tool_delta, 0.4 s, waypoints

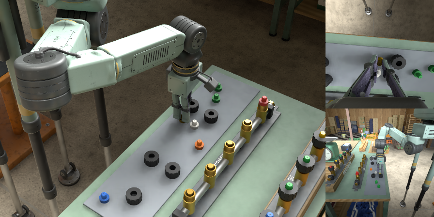R 52 883 911, 0 100 0, 51 0 86, 11. Camera 916, 0 69 72, 100 0 0

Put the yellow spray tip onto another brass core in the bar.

R500500498500500500496
